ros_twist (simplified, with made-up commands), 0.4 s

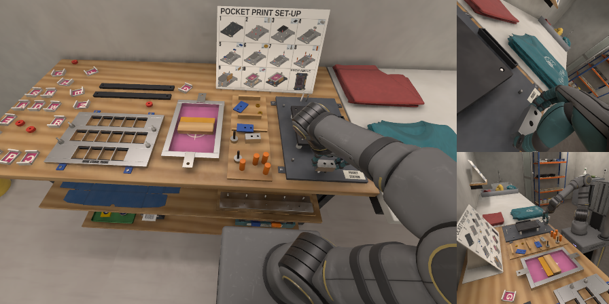R 334 -107 57, 3 -1 -100, 0 -100 1, 47, tips 12 10 104, 17 69 105, 3 70 105. Base. Head 3 54. Camera 12 162 543, 58 3 -81, 5 -100 0

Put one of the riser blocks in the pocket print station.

twist: {linear: {x: 0.002, y: 0.001, z: -0.024}, angular: {x: 0.00, y: 0.00, z: 0.00}}
gripper: {position: 0.032}
thumb: {thumb_x: 0.000, thumb_y: 0.000, thumb_z: 0.000}
index: {index_x: 0.000, index_y: 0.000, index_z: 0.000}
middle: {middle_x: 0.000, middle_y: 0.000, middle_z: 0.000}
cmd_vel: {linear: {x: 0.000, y: 0.000}, angular: {z: 0.000}}
head: {pan: 0.00, tilt: 0.00}
